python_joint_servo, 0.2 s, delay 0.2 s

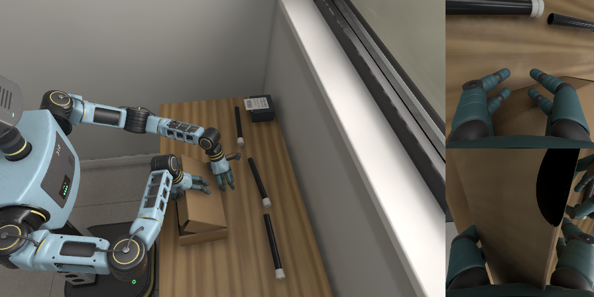R joints 82 17 -93 95 -115 82 -102, 495 8 882, 30 2 -95, 95 5 30, 104, tips 19 -53 132, 19 67 129, -19 67 128, -19 -51 133. L joints 55 13 -47 57 58 -69 116, 643 59 832, 27 -40 -87, -8 -91 40, 30, tips 19 23 131, 19 -23 131, -19 -24 131, -19 22 130. Torso joints 670. Base. Camera 554 -543 1879, 7 60 -80, 99 -12 0
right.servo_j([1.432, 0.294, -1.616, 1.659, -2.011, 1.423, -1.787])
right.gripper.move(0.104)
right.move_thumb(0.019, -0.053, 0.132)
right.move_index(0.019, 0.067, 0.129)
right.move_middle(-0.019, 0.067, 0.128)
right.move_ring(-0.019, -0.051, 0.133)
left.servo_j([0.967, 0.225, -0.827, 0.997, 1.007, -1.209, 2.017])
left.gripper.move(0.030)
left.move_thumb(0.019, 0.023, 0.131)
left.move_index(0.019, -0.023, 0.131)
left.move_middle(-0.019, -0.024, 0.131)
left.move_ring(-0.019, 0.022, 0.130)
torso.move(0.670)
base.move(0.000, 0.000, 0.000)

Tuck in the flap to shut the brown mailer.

right.servo_j([1.475, 0.332, -1.622, 1.834, -2.081, 1.474, -1.664])
right.gripper.move(0.098)
right.move_thumb(0.019, -0.056, 0.132)
right.move_index(0.019, 0.058, 0.132)
right.move_middle(-0.019, 0.057, 0.131)
right.move_ring(-0.019, -0.054, 0.132)
left.servo_j([0.964, 0.227, -0.827, 1.002, 1.005, -1.207, 2.018])
left.move_thumb(0.019, 0.024, 0.131)
left.move_index(0.019, -0.024, 0.131)
left.move_middle(-0.019, -0.023, 0.131)
left.move_ring(-0.019, 0.023, 0.132)
